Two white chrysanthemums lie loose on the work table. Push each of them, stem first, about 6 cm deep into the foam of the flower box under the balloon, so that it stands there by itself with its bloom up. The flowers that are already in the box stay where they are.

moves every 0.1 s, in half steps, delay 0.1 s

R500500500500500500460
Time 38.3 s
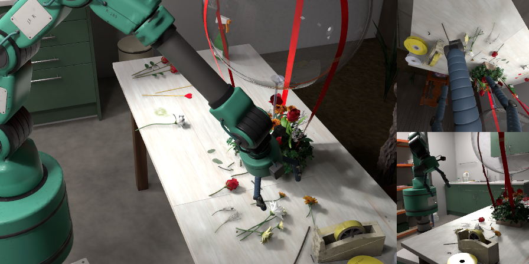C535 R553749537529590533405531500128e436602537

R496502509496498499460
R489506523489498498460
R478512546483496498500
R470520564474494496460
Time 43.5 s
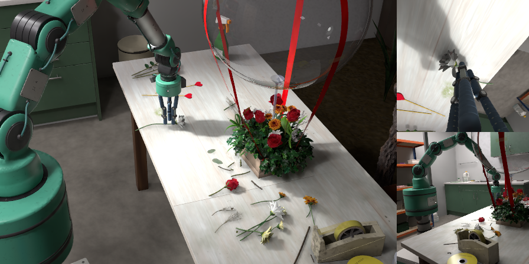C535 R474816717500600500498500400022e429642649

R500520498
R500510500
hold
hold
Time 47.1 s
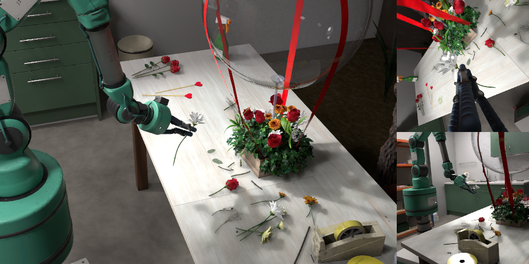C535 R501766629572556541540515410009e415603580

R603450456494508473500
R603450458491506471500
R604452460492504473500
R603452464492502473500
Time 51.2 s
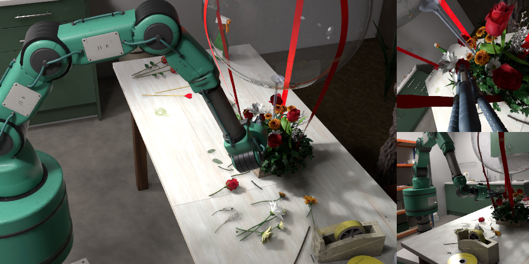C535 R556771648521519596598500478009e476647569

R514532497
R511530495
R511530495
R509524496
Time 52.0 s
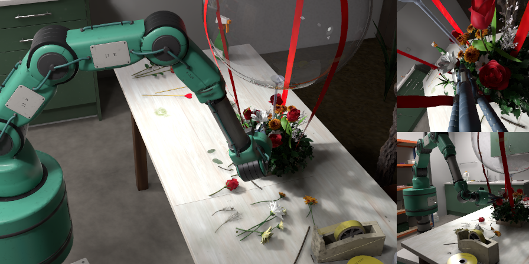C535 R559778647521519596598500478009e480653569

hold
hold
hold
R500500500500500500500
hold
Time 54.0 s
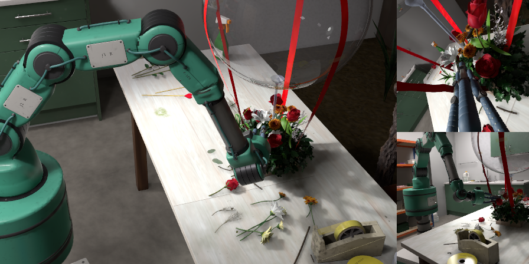C535 R556776637522520595597501477022e477649561

R490480441494520501500
R498486457492528502500
R502490471490534502500
R504492472490538502500
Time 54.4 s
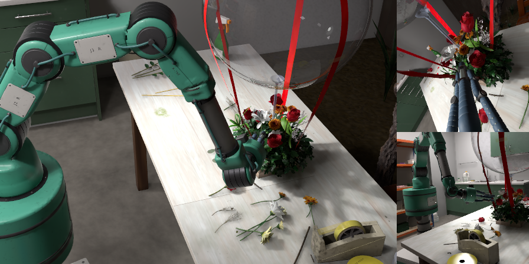C535 R555773626536524590593500462022e470639558

R504490472492538502500
R502490473492538502500
R502490473492538502500
R502490471492538502500
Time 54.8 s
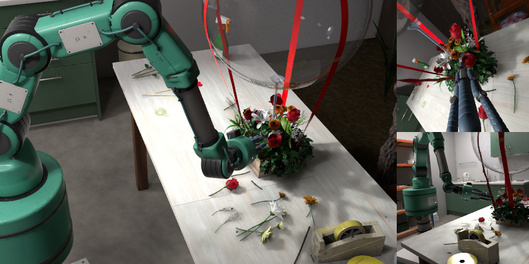C535 R556771621556529578581499442022e463633560

R504490472492538500500
R504490472492540500500
R502488471492540502500
R502490471492540502500
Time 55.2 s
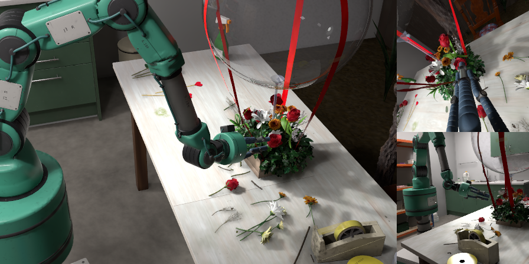C535 R556769615574533559563496423022e454627565

R503492470492538502500
R501492469492538502500
R502502465494536510500
R502514465496530519500
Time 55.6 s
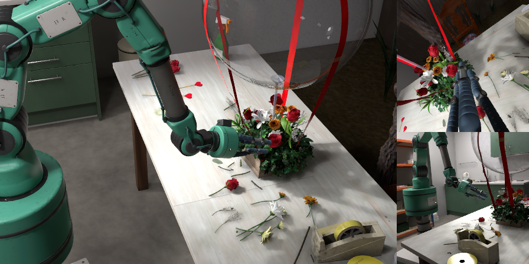C535 R556768608586536536541492409022e447622572

R504528462498524527500
R504534462501518533500
R504536464502514536500
R504538464503514538500
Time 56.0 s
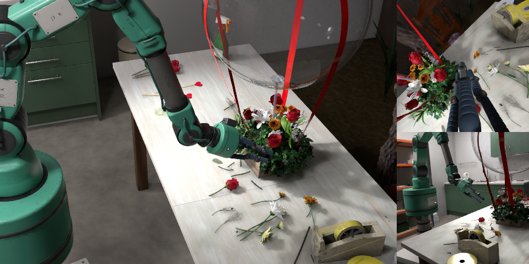C535 R557774600582554520525498403022e444617573

R502538465503514538500
R502538463502514536500
R504536462502516536500
R502536465500516537500
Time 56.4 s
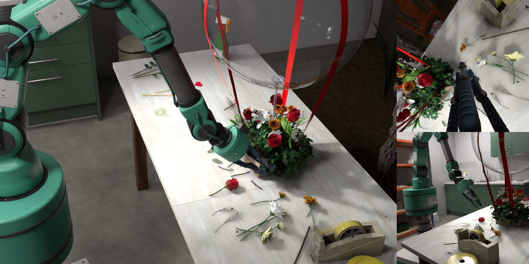C535 R558780593569571515516504401022e446616571

R502536465500516537500
R499536461500516535500
R502534463502516534500
R502538465500516535500
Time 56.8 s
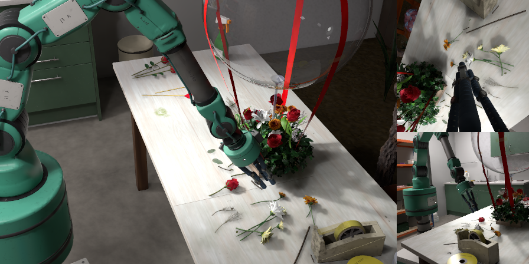C535 R558788586551586508503508400022e451617569

R504536462500518535500
R501536461500518535500
R500532465499518533500
R499528467498516529500
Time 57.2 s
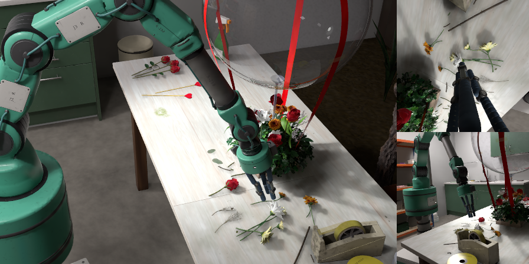C535 R558796578529596504489507401022e460623566

R500524475499512523500
R500516484500508516500
R500510490498506511500
R501504496499502504500
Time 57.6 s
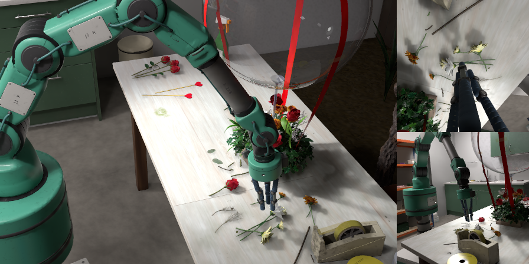C535 R558801573512599502479504402022e467629564

hold
hold
R500498502500500500500
R500500502503498505500
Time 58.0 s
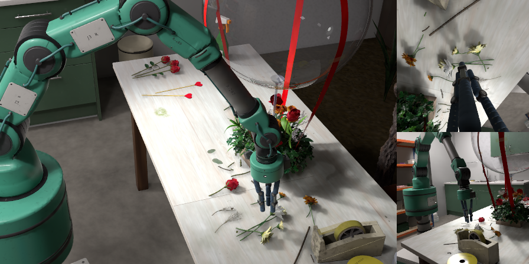C535 R558801572510599501479503402022e468630564

R501502506507498511500
R502508508510496518500
R500510510512494524500
R503516512514492525500
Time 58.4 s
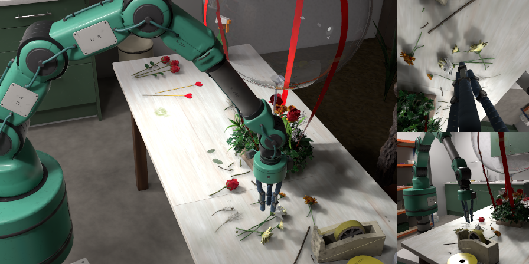C535 R558802574503600505480506402022e471633563

R503524512516492523500
R500542508512496516500
R500552502
R497550503500500502500
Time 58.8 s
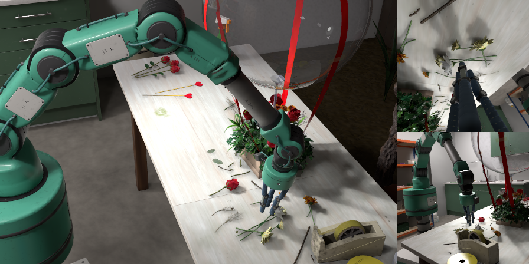C535 R559809576487598514483512402022e481645561

R499538502
R499528502
R498522500
R498512500
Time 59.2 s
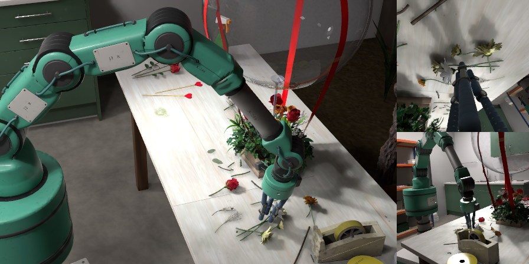C535 R558816576486598514483512402022e483649561

R498504500
hold
R500500500500500500486
hold
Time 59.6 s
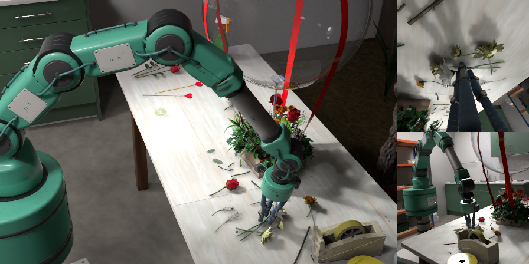C535 R558817576487598514483512402022e483649561

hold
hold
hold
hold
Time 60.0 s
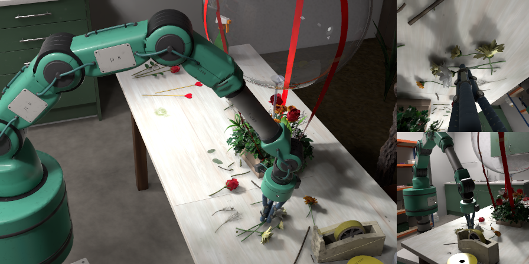C535 R558817576487598514483512402009e483649561

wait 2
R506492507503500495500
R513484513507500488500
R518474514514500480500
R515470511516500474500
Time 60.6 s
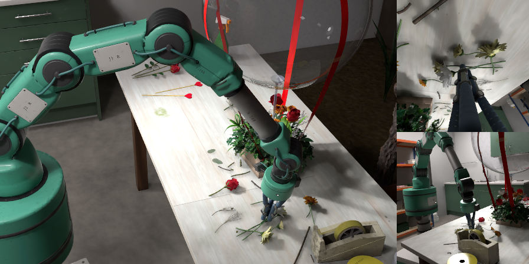C535 R560816578490598516483515402009e482648561

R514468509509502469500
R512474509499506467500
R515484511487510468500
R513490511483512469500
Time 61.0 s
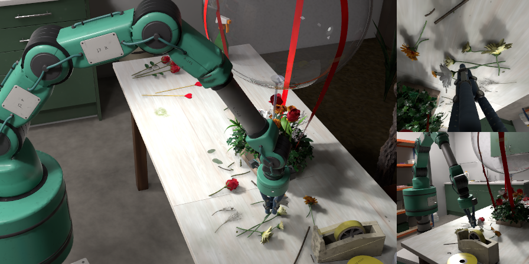C535 R563810580513597521485523404010e473638561

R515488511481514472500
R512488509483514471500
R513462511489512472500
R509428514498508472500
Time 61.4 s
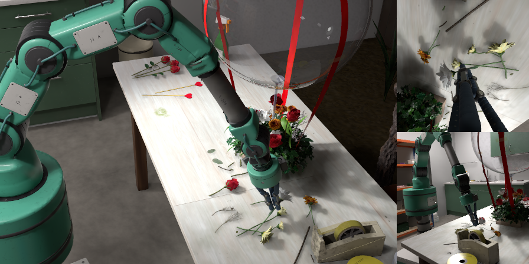C535 R566808582534594507480515403010e469632568

R505404513505508470500
R490410517509510469500
R481420523515512468500
R473428527517512467500
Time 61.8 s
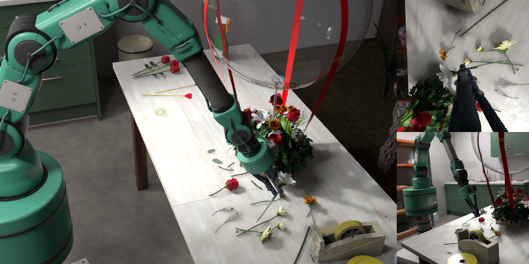C535 R566790585553584508478523405009e455620569

R471434527519512469500
R471436527519510469500
R471434527521510468500
R469438528521508468500
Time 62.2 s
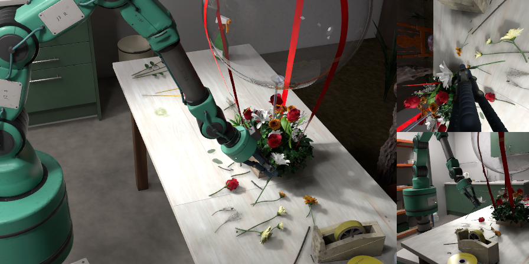C535 R561778590569571513477539411009e447614569

R472436529523508468500
R471436527524506470500
R474438529526504469500
R474440529526500469500
